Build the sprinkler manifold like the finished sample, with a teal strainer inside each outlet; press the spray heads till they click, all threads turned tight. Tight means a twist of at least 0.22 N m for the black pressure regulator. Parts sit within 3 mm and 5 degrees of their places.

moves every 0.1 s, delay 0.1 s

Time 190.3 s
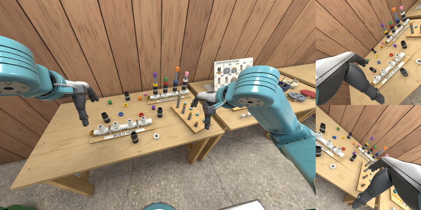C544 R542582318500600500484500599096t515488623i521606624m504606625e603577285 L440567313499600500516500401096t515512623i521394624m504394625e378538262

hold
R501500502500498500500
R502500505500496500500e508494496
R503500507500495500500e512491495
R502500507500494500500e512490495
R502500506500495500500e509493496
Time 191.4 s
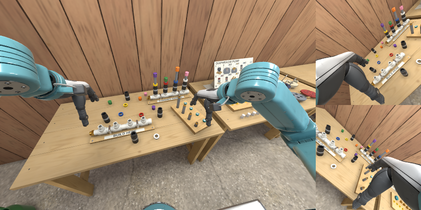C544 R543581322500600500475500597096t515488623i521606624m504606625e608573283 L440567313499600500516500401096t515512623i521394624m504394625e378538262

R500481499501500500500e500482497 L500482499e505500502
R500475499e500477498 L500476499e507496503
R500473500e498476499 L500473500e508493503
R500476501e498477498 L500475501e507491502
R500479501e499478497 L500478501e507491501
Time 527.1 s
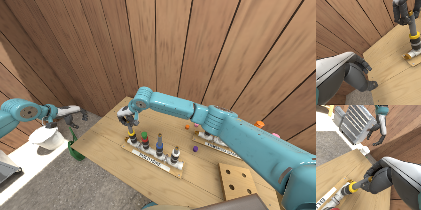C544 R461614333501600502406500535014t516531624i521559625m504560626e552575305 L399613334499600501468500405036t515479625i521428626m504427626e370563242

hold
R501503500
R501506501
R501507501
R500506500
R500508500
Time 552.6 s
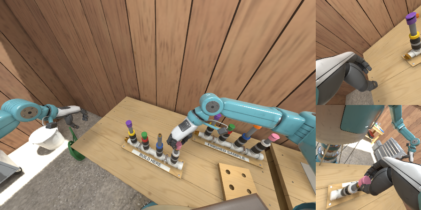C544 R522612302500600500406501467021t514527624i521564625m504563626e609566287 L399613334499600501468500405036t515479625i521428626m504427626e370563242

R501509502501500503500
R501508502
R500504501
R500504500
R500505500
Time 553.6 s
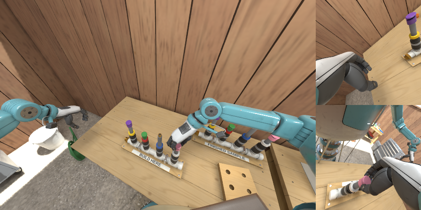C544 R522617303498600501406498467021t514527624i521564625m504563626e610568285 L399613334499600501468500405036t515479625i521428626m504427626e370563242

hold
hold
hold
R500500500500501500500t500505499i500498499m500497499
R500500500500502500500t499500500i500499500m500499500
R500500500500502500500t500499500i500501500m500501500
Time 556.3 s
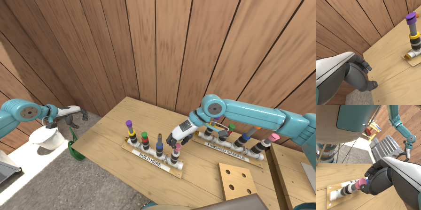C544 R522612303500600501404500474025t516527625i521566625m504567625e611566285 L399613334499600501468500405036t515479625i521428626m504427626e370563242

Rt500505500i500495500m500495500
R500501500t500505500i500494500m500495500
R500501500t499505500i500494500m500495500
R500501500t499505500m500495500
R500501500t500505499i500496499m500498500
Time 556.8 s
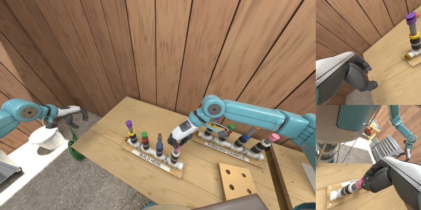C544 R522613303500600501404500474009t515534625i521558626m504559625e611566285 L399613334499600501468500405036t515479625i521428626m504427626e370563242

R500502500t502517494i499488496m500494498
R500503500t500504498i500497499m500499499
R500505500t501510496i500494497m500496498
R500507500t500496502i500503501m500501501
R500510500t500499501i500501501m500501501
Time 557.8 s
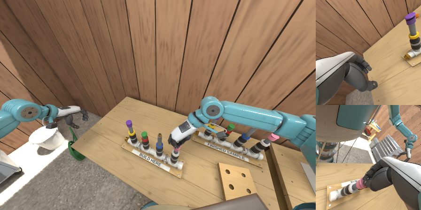C544 R522615303499600501404499474000t515543622i521552624m504551623e610567286 L399613334499600501468501405036t515479625i521428626m504427626e370563243

Rt500502500i500498500m500502501
Ri500499500
hold
Rt500502500
R502517500t500501500
R502510500i499500500
R502502500t500500501m500502501
R501493500
R500485500t501499500
R500487500t500496501i501503501m500502501
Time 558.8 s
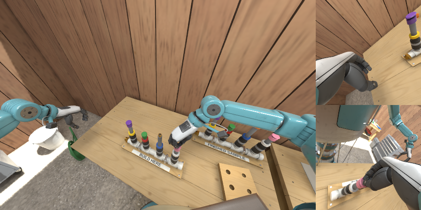C544 R522613303500600500404500474000t515542623i520553624m504554624e610566285 L399613334499600501468500405036t515479625i521428626m504427626e370563242

R500495500
Rt500497501
R500500500
R500499500t500497500i500503500m500503500
R501495502500502500500t500492500i500508500m500509500
R503493506500504500500t500487500i500513500m500513500
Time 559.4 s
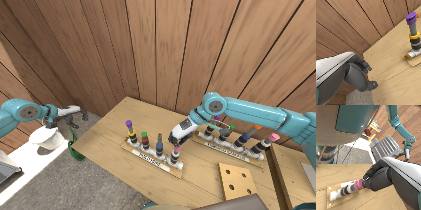C544 R522610303500600500404500474004t515537624i521556625m504556625e610565286 L399613334499600501468500405036t515479625i521428626m504427626e370563242

R508498516500508500500t500483500i500516500m500516500
R514507526500514500500t500482500i500517500m500517500e509494493
R519516534500521500500
R521522539500527500500m500506500
R521525541500531500500
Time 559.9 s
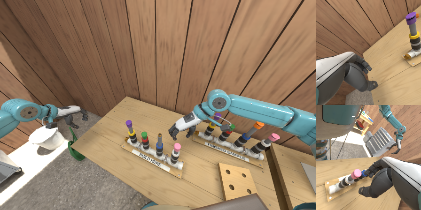C544 R528611313500600500400500495048t515516624i521578625m504579625e614563283 L399613334499600501468500405036t515479625i521428626m504427626e370563242

R520525540501533500500
R519524538501534500500
R519523537501534500500
R519523536501535500500
R518522536500535500500
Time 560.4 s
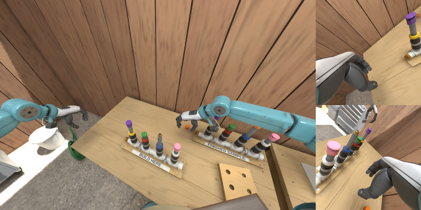C544 R539624334500600500415500552052t515513624i521580625m504580625e616565279 L399613334499600501468500405036t515479625i521428626m504427626e370563242

R518522536500534500500
R518523536501534500500
R518526536501535499500
R518529537501535499500
R517533535501533500500e473523511
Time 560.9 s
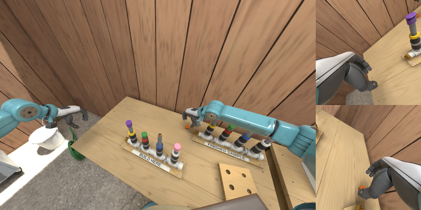C544 R549637353500600499462500593052t515513624i521580625m504580625e610574281 L399613334499600501468500405036t515479625i521428626m504427626e370563242

R515537531501531500500e470523511
R511539525501526499500
R507538517500520499500
R503530508500513500500
R501519502501507500500
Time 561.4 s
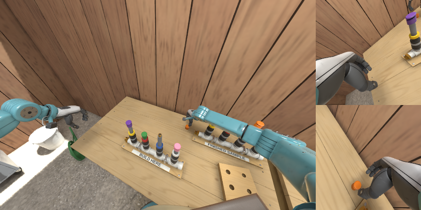C544 R557656367500600499512501599052t515513624i521580625m504580625e595586286 L399613334499600501468500405036t515479625i521428626m504427626e370563242

R500509500
R499503500
hold
hold
hold
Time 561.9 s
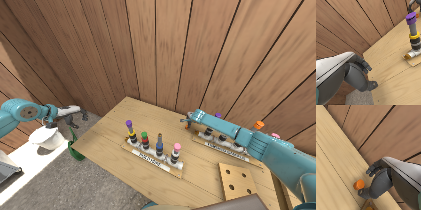C544 R557661368500600500519500598052t515513624i521580625m504580625e591589286 L399613334499600501468500405036t515479625i521428626m504427626e370563242

R500505500t500506500i500495500m500495500
R500510500
R500516499i500495500m500495500
R500518499t500504500i500495500m500495500
R500516499t500504500i500495500m500495500
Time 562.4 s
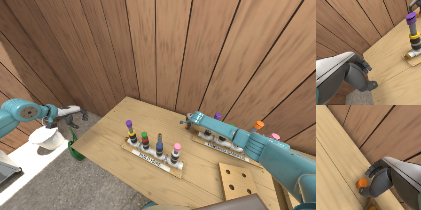C544 R557666368500600500518500598041t515518624i521575625m504575625e590590286 L399613334499600501468500405036t515479625i521428626m504427626e370563242

R499510500t500504500i500495500m500495500
R500505500t500504500i500495500m500495500
Rt500504500i500495500m500495500
Rt500504500i500495500m500495500
Rt500505500i500495500m500495500
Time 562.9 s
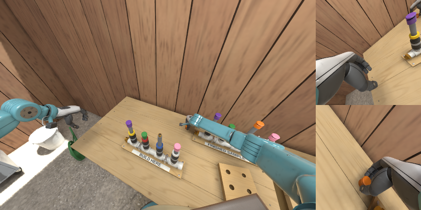C544 R557670368500600500518500598028t515524624i521567625m504567625e587592286 L399613334499600501468500405036t515479625i521428626m504427626e370563242

Rt501500500i500495500m500495500
Rt500504499i500498499m500499499
Rt501510497i500496498m500498498
Rt501517495i499493497m500497498
Rt501516496i499491498
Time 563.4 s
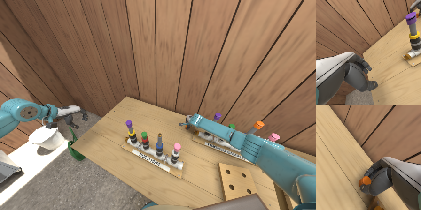C544 R557670368500600500518500598022t515527624i521564625m504564625e587592286 L399613334499600501468500405036t515479625i521428626m504427626e370563242

Rt501514497m500495499
R500499500t501513497i500490497m500495498
R500494500
R499486500
R498472498500498500500
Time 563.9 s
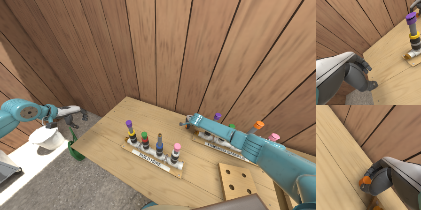C544 R557668368500600500518500598021t515528624i522563625m504564625e588592286 L399613334499600501468500405036t515479625i521428626m504427626e370563242

R496460496500496500500t500508498i499494498m500497499e522483501
R492453492499495500500t500509498e523480502
R488451488499494500500t500511497i499493498e521482501
R483452483500493500500t501513497i499492498m501496499e518484500
R480455480500492500500t501514496i500491497
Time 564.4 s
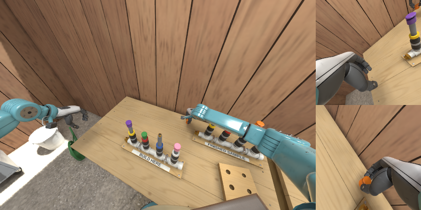C544 R552645364500600500510500599021t515527624i521564625m504564625e598584286 L399613334499600501468500405036t515479625i521428626m504427626e370563242

R476458477499492500500
R473461474499492500500m500495498
R471464471499492500500
R470467470499491500500
R468469469500491500500
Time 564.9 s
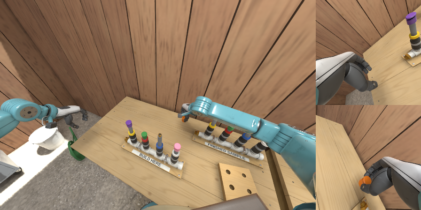C544 R539624350500600500495500600021t515528624i522563625m504564625e603578286 L399613334499600501468500405036t515479625i521428626m504427626e370563242

R467471468500491500500
R466473467499491500500e487497512
R466475466499491500500e483497514
R466475466499492500500
R466475466499493500500t502511497i499492498
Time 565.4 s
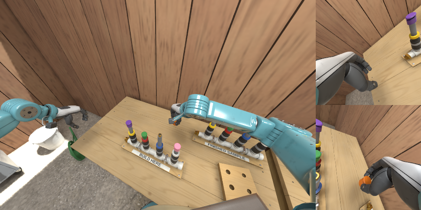C544 R521609333500600500479500598021t515528624i522563625m504564625e597577291 L399613334499600501468500405036t515479625i521428626m504427626e370563242

R466474467500493500500t501510498i499493499m500496499
R467476468500494500500t501508499i499494499
R471481471499495500500t501508498i499494498e467494517
R476488476499497500500t501509498e474488516
R485499485500498500500t501510498e484492508
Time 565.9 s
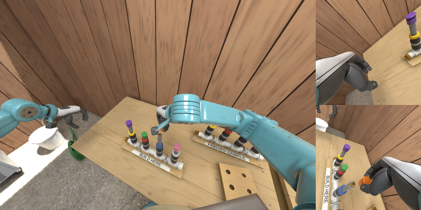C544 R504597316500600500468500595022t515527624i521563625m504564625e581576300 L399613334499600501468500405036t515479625i521428626m504427626e370563242

R493507493t501511497i500493498e495500501
R498507498t501512497
hold
hold
hold
hold
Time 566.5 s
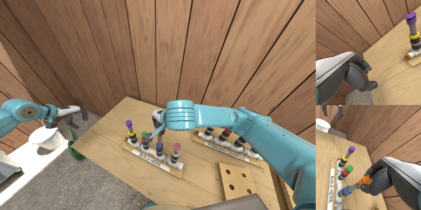C544 R501599313500600500467500594021t515528624i522564625m504564625e577575302 L399613334499600501468500405036t515479625i521428626m504427626e370563242

Rt501509498i499494498
hold
hold
R501505499
R501510499501500500500
R501508499
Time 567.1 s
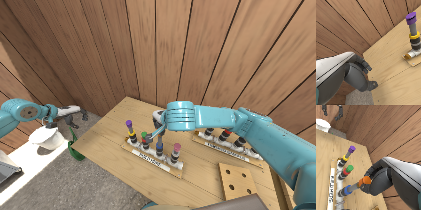C544 R501600313500600500467500594021t515527624i521564625m504564625e577575302 L399613334499600501468500405036t515479625i521428626m504427626e370563242

R500504500
R500503501
R500505500
R500506500
R500505500
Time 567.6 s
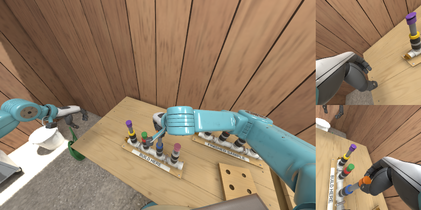C544 R501603313500600501467499594021t515527624i521564625m504564625e578577301 L399613334499600501468500405036t515479625i521428626m504427626e370563242

hold
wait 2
Rt500509498
hold
Rt500504499i500497499m500498499
R500500500500501501500t501500500i500500501m500499500
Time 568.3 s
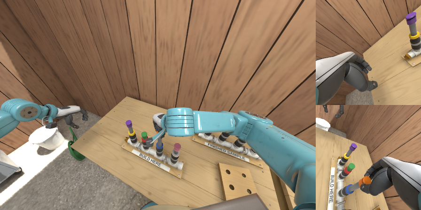C544 R501604313500600501467499594021t515527624i521564625m504564625e579578300 L399613334499600501468500405036t515479625i521428626m504427626e370563242

R500500500500502500500t500499500i500501500m500501500
R500500500500503500500t500499500i500502500m500502500
R500500500500503500500t500498500m500503500
R500500499500502500500t500498500i500503500m500503500
R500500498500502500500t500492500i500509500m500510500
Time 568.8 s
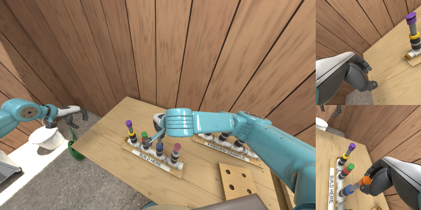C544 R501604313500600501471499596026t515525624i521566625m504566625e578578300 L399613334499600501468500405036t515479625i521428626m504427626e370563242

R500500498500503500500
R500498499t500495500
R501493500e499492505
R500489501i500501500e500486507
R500488501499500500500e498485507
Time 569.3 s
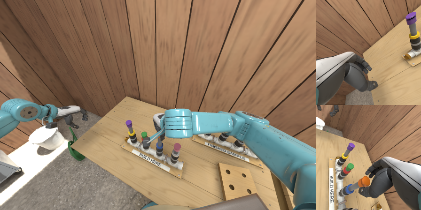C544 R501603312500600501474499597043t515518624i521575625m504576625e576577301 L399613334499600501468500405036t515479625i521428626m504427626e370563242

R500490501e498489505
R500495501499500500500e499494503
hold
hold
Rt500503500i500498500m500497500
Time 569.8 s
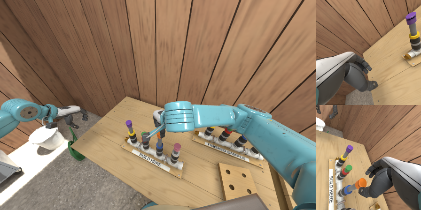C544 R501599313500600500474500597043t515517624i521575625m504576625e576573304 L399613334499600501468500405036t515479625i521428626m504427626e370563242

R500501500t500505500i500495500m500495500e501494502
Rt500505500m500495500e502491503
R500501500t500504500i500496500m500495500
R500501500t500504500i500496500m500495500
R500502500t500504500i500496500m500495500e501497501
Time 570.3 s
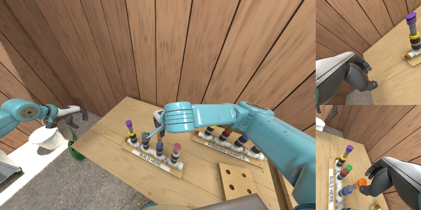C544 R501599313500600500474500597032t515523624i521570625m504569625e577570304 L399613334499600501468500405036t515479625i521428626m504427626e370563242

Rt500504500i500496500m500495500
R500501500t500504500i500495500m500495500
R500501500t500504500i500496500m500495500
Rt500504500i500495500m500495500
R500501500t500504500i500495500m500495500
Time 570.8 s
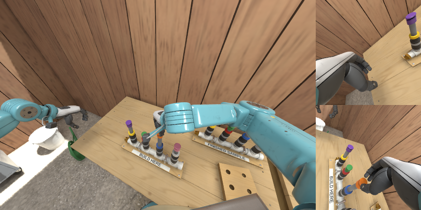C544 R501600313500600500474500597019t515529624i521563625m504562625e577570305 L399613334499600501468500405036t515479625i521428626m504427626e370563242

R500502500t500504500i500495500m500495500
R500502500t500504500i500495500
R500502500t500504500
R500505500t499505500
R500507500t500503499i500498499m500499499
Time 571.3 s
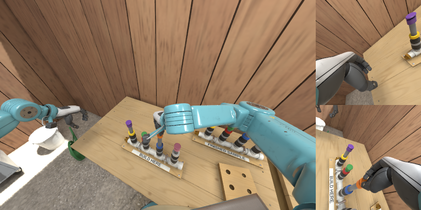C544 R501601313500600500474500597006t516535624i521556625m504556625e577570304 L399613334499600501468500405036t515479625i521428626m504427626e370563242

R501511500t500508497i500494498m501496499
R501514499t500506498i500496499m501497500
R501516499m500498500
R501516500
R502517500
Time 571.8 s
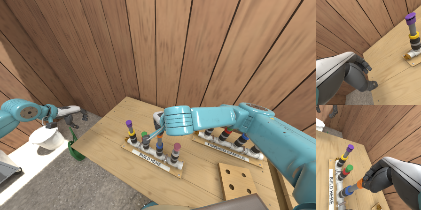C544 R501602313499600501474499597000t514536624i521550623m504551623e578571305 L399613334499600501468501405036t515479625i521428626m504427626e370563243

R502517500
hold
hold
hold
R502509501
R502501501
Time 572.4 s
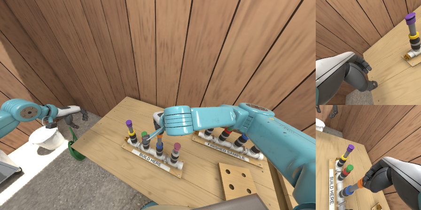C544 R501602313499600500474499597000t514538623i521549623m504550623e578571305 L399613334499600501468501405036t515479625i521428626m504427626e370563243

R501492501
R501484500t502503499m500503501e498485506
R500486499t501498501i500505501m500504501e499485506
Ri500504501
Ri500503501
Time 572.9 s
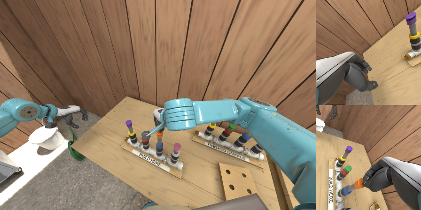C544 R501597313500600500474500597000t515539623i521554625m504554625e577567306 L399613334499600501468500405036t515479625i521428626m504427626e370563242

hold
hold
hold
R502495501t500496500i500504500m500504500e502493501
R506490504500501500500t500490500i500510500m500510500e507486502
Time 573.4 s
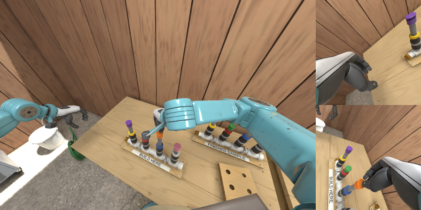C544 R501597313500600500474500597003t515537624i521556625m504556625e577567306 L399613334499600501468500405036t515479625i521428626m504427626e370563242

R518490512t500486500i500515500m500515500e522482498
R531494520500502500500t500483500i500517500m500517500e537485491
R540500526500503500500t500482500i500517500m500517500e545491484
R544504528500504500500t500482500i500517500m500517500e546494478
R545506529500504500500t500486500i500513500m500513500e544496474
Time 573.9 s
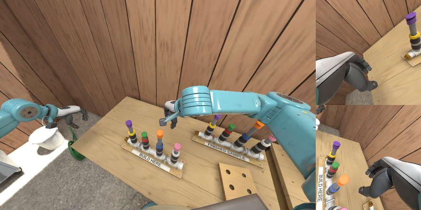C544 R515594322500600500478500597048t515515624i521579625m504579625e591560303 L399613334499600501468500405036t515479625i521428626m504427626e370563242

R544505529500503500500m500508500e539498473
R542506527500503500500
R537505524500503500500
R527504518
R517502511
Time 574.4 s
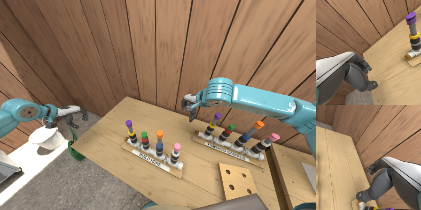C544 R537597336500600499483501599070t515504624i521589625m504589625e610558289 L399613334499600501468500405036t515479625i521428626m504427626e370563242

R507501505
hold
hold
hold
hold
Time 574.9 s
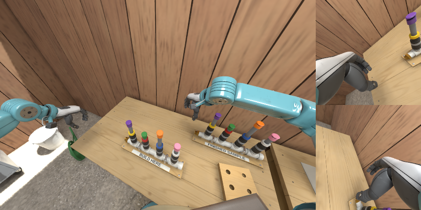C544 R540597338500600499483501599070t515504624i521589625m504589625e613557287 L399613334499600501468500405036t515479625i521428626m504427626e370563242

hold
R500500500
hold
hold
hold
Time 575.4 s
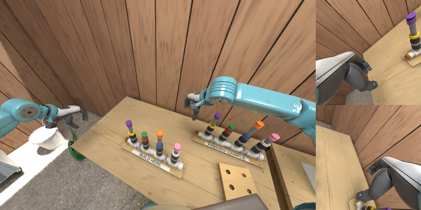C544 R540597338500600500483500599070t515504624i521589625m504589625e613557287 L399613334499600501468500405036t515479625i521428626m504427626e370563242

done
